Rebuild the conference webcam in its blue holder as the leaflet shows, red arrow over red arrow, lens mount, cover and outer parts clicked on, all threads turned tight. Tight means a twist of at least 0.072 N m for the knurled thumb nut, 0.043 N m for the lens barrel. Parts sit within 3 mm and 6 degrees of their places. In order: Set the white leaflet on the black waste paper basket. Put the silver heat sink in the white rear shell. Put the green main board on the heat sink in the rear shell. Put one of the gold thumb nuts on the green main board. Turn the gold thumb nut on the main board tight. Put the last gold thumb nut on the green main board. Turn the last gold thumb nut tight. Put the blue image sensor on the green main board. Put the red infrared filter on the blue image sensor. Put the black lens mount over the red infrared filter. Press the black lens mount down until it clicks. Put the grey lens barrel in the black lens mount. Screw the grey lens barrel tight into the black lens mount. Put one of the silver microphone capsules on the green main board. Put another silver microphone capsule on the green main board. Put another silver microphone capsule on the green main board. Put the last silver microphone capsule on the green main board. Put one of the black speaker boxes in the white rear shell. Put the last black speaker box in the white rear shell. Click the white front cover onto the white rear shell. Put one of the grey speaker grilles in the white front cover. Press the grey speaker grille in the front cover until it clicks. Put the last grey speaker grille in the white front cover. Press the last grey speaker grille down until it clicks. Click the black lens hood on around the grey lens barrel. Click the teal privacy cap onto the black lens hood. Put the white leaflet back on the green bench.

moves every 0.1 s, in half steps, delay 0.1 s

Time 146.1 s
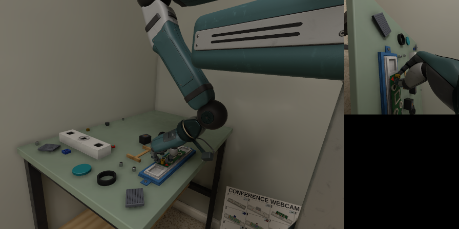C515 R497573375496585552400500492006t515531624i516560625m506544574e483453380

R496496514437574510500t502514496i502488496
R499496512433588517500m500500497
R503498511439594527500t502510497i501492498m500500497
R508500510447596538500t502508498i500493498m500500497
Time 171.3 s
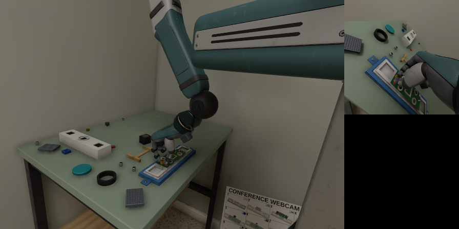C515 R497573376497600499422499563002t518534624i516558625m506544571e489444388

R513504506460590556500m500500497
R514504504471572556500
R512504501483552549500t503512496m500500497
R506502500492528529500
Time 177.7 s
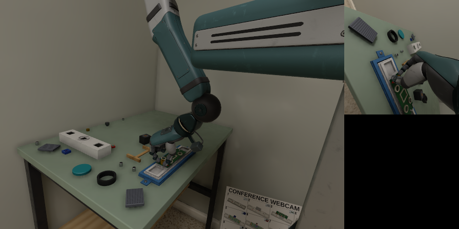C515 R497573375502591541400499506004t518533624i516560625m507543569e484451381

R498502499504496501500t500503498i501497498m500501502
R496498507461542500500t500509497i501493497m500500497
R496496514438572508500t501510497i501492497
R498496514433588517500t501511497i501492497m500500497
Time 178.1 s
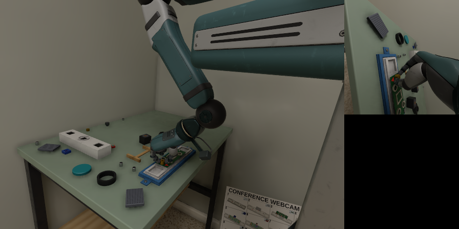C515 R497573375502591540400499507004t515532623i516558624m506544573e484449381

R503498511439594527500t502510497m500500497
R508500510445596537500t502511497i501492497m500500497
R511500507452596549500m500500497
R513502506460590556500t502508498i501494498
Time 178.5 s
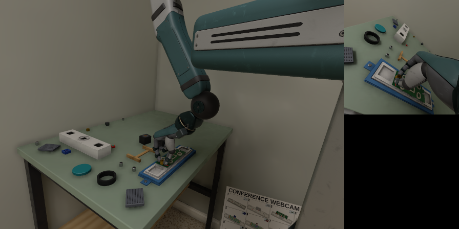C515 R497573376488599491435499576003t515533623i516558624m507544568e490447390

R514504504471572554500t500502499i500498499m500500501
R510504501482546543500t500499500i500501500
R500500500501502502500t500499500
R491498502517456461500
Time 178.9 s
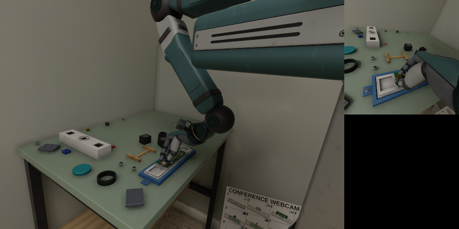C515 R498573376452587487474500596004t514533623i516559624m507544569e493460392

R488496499532428442500
R489496495540412444500
R489496493546406450500t497502499
R494498490554402459500t493502499
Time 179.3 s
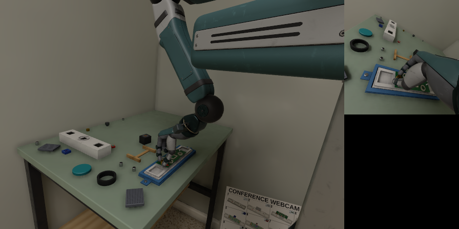C515 R497573376494600496427498568006t522530624i516559624m507544569e489444387

R499500487562402471500t490502499
R501502488567408481500t486501501i500500501m500500505
R503504490563424490500t485498502
R503506495546450498500t491498502i500499501
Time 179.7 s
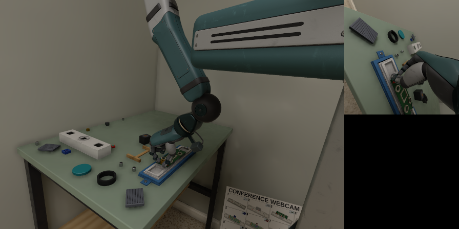C515 R497573375503593536401499513001t524536622i516560624m507544570e485447382

R498502499504498501500t498500500i500499500
R496498507460542502500t500506498i501495498m500500498
R496496514438572508500t501508497i501493497m500500497
R499498512433588517500t502509497i501493497m500500497
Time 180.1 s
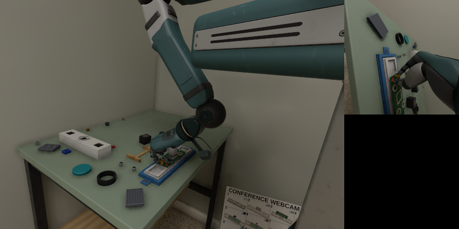C515 R497573375502591541400499507004t515532624i516559625m507544573e484449381

R503498511437596527500t502510497i501492497m500500497
R508500510445596537500t502508498i501494498m500500497
R510502509454594548500t502509497i501493497m500500497
R515502506460590558500t502510497i501492497m500500497
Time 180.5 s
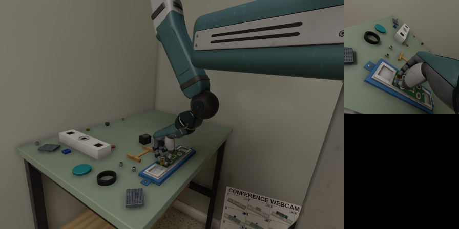C515 R497573376493600495428499569003t515533624i516558624m507544569e489444388

R514504502471572556500t502511497i501491497m500500497
R510504501481552549500m500500497
R506502500490528528500m500500497
R504502501
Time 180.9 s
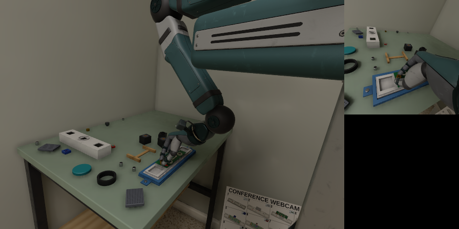C515 R498573376448584488477500597003t515534623i516558624m507544565e493462392

Rt502506499i501494499m500501498
Rt501503500i500497500
R500498500501496496500t501502500i500498500
R494498500509474473500t500501499i500499499m500499501
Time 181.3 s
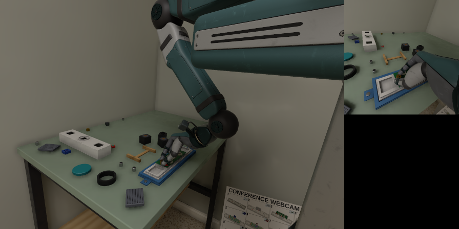C515 R498573376446584488478500598004t515533624i516559625m507545563e493462392

R487496501520448449500t500500499i500500499
R486496498530426442500t500499499i500501499
R487496494540412442500i500501500
R490496491548404451500
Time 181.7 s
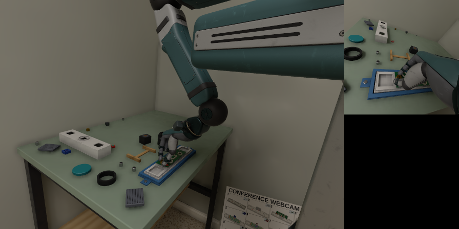C515 R497573376478597488447498585006t518531624i516559624m507544564e491449390

R494498490554402460500t493501500
R499500487562404471500t490501500
R501502488567408481500t486501501i500498501m499500510
R503506490563426490500t485499502
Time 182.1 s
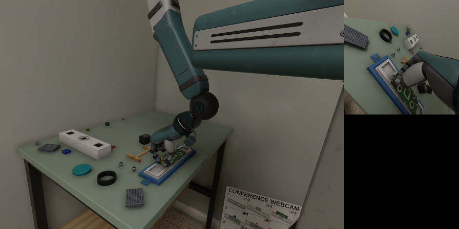C515 R497573375505597523404498529002t530535622i516560625m507544564e486445383

R504506493546450498500
R498502499504498501500t497501500i500498499
R494498507460542502500t501508497i501493497m500500498
R496496514438574508500t504513496i502490496m500500497
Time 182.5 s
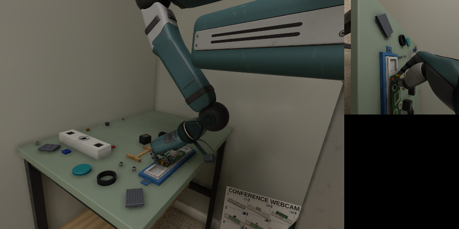C515 R497573375497587550400499496004t515532625i516559626m506544574e483453380

R500498515433590517500m500500497
R503498511437596529500t503514496i501491497m500500497
R506500510445596537500t503513496m500500497
R510502509452594547500m500500497
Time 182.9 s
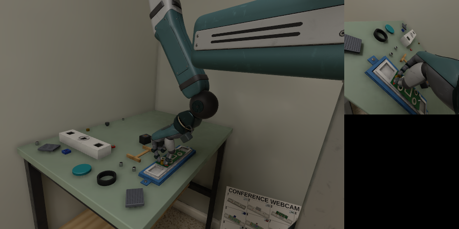C515 R497573376501600504417499555002t517534624i516558625m506544571e488443386

R515504506460590558500t502509497i501493498
R514504504471572556500t500503499i500497499m500500501
R510504501482548543500t499498500i500501500
R502500501501502502500t499497500i500503500
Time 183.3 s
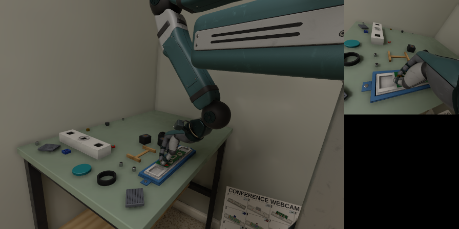C515 R498573376455588486471500596003t518534624i516558625m506544569e493460392

R494496500517456461500
R488496499530428442500
R486496496540412442500
R489496493548404451500t499500500
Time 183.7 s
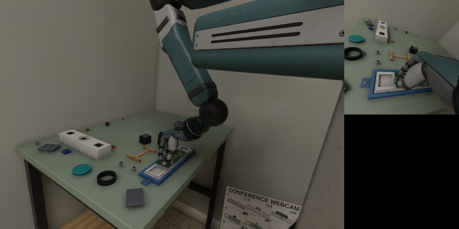C515 R497573376477597488447498585007t518531624i516561625m506544570e491449390

R494498490554402460500
R499500487562404471500t491500500
R502502486565408480500t486502501i500497501m500499505
R503506488563426490500t484499502
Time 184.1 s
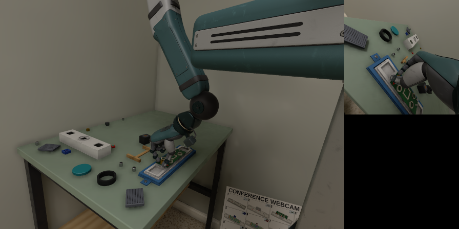C515 R497573375505595530402498521003t526534623i516561625m506544570e485447382

R502506492546450498500t494497501i499500500
R498502499502498501500t500503499i500497498m500501500
R496498507460544502500t500506498i501494497m500500497
R496496514438572508500t501506498i501495498
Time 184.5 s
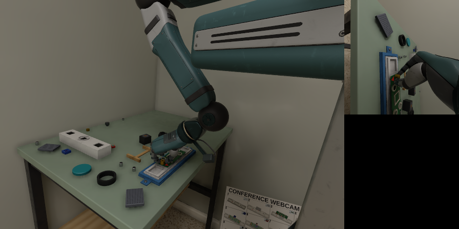C515 R497573375498587549400499496005t515531625i516559625m506543574e483453380

R499498512433588517500m500500497
R503498511439596527500t502504499i500498500m500500497
R508500510447596538500i500498499m500500497
R511502507454594550500t502506499i500496499m500500497
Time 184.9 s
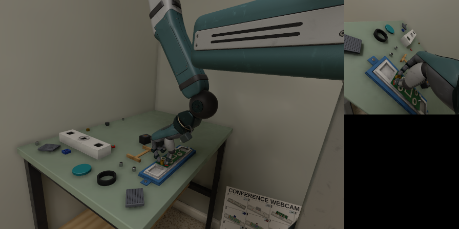C515 R497573376501600504417499555004t514532624i516558625m506544571e488443386

R513502506460590558500t502507498i501494498m500500497
R514504504469572556500t502508498i501493498m500500497
R512506501481552547500t502509497i501491497m500500497
R508504500490528528500t502509497i502490496m500500497
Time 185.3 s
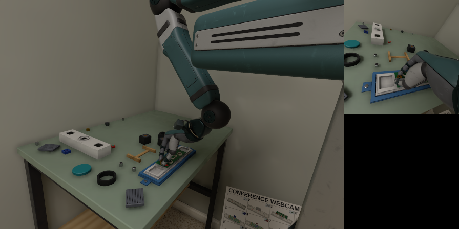C515 R497573376454588486471500596003t515533624i516558625m506544566e493460392

Rm500500497
Ri501491498m500501498
Rt501505499i500496499
R500498500503496497500t501503500i500498500
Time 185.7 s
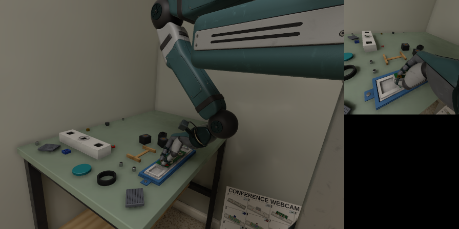C515 R498573376446583488479500598003t515533624i516557625m507545563e493463392

R494498500511474474500t500501500i500499499
R489496501520448449500t500499499i501500499m500499501
R488496499530426440500t500499499i501501499
R487496494540412442500i500501500
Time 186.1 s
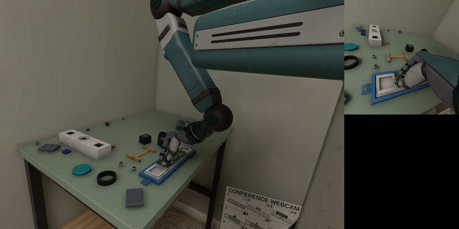C515 R497573376465593486460499592005t516531624i516558624m507545563e492454392

R490496491548404451500
R494498490554402460500t493501500
R499500487562404471500t490501500
R501502488565408480500t486501501i500499501m500500510
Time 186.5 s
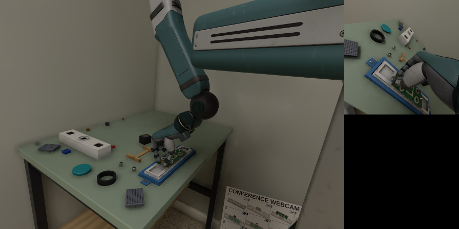C515 R497573376504599511411498546004t528532623i516559624m507544564e488443385

R503506490563426490500t485499502
R504506493546450498500t492495502i500500501
R498502499504496501500t499502499i500497498
R494498507460542502500t502508497i501493497m500500497
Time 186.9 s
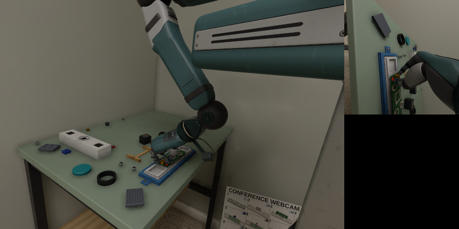C515 R497573375496585552400500493005t515531624i516560626m507544574e483453380

R497496512438572508500t500506498i500495498
R501496513433588517500t501507499
R503498511437596527500t501504499m500500497
R508500510445598537500i500497499m500500497
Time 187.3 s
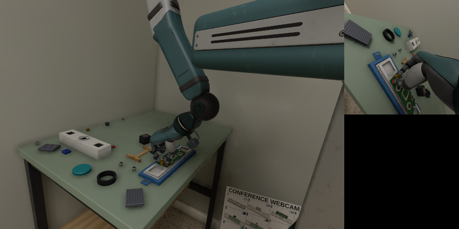C515 R497573376505599516408498539004t515532624i516558625m507544571e487444385

R510502509454596550500t502505499i501495499m500500497
R513504506460590558500t501504499i501496499
R514504502471572554500t500502500i500499500m500500501
R510504501482546543500t500499500i500501500
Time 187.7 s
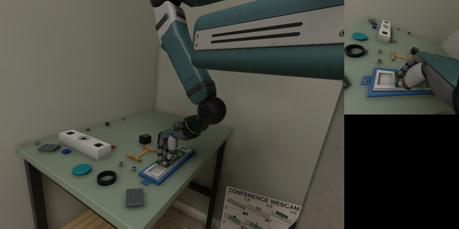C515 R497573376464592485462500593004t515532624i516558625m507544567e492456392

R500502500501500502500t500498500i499502500
R493498502518456461500t500498500
R488496499531428444500
R489496495540412442500
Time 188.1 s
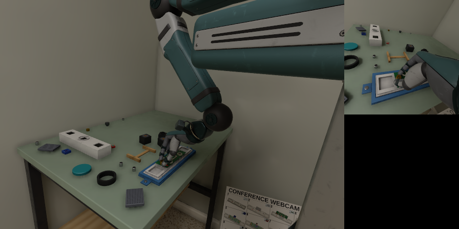C515 R497573376471595487454498589008t515529624i516560625m507544569e491449390

R489496493546406450500
R494498490554402460500t493501499
R499500487562402471500t490501499
R501504488567408481500t486503500i500498500m499500505
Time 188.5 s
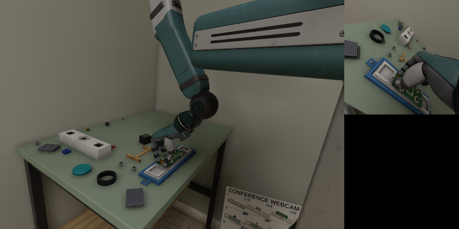C515 R497573376504599511411498546007t528531624i516560625m507544569e488443385

R503506490563424490500t484499502
R503506497548450498500t483496503
R499506504504496501500t493494501i500501500
R494500509460542502500t500503499i500496499
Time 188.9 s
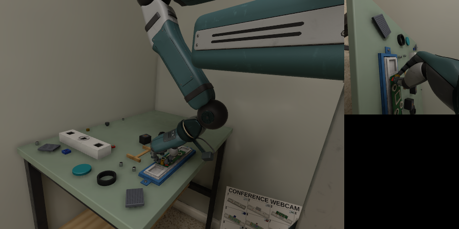C515 R497573375496585552400500493004t517533624i516560625m506544574e483454380

R495496511438572508500t504510497i501492497m500500497
R501496513433588517500t502512497i502488496
R503498511439596527500m500500497
R508500510447596538500t501509497i502490497m500500497
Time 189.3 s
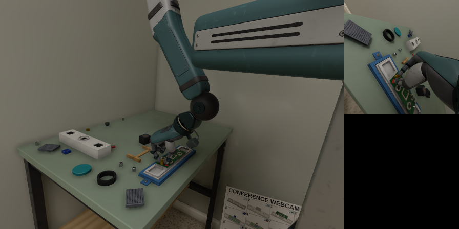C515 R497573376505599515408499539003t515533624i516558625m506544572e487443385

R511502507454594548500t502511497i502490497m500500497
R513504506460590558500m500500497
R514504504471572556500i501489496m500500497
R512506501481552549500m500500497
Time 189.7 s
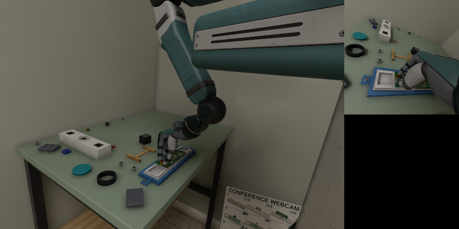C515 R498573376464592486462499592002t513534623i517558625m506544568e492456392

R508504500490528528500
Rt504510497m500500497
R499502502501502502500t504508498i501491497
Rt504510497i501490496m500500497
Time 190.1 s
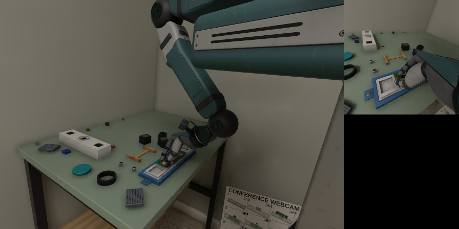C515 R498573376447584488479501598003t513533624i516557625m506544565e493462392

Rt504509498i502491497m500501498
Rt503505499i501495499
Rt501502500i500499500m500500501
Rt499499500i499501500
Rt499497500i499503500
Rt500497500i500504500
hold
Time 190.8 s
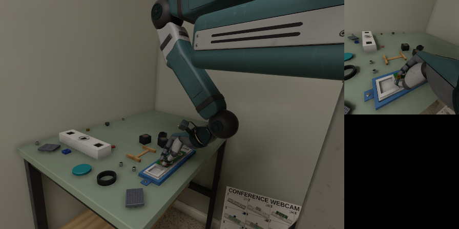C515 R498573376446583488479500598006t514531624i516559625m506545564e493463392

Ri500502500
hold
hold
Ri499502500
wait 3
R500488500
R500476500502498499500
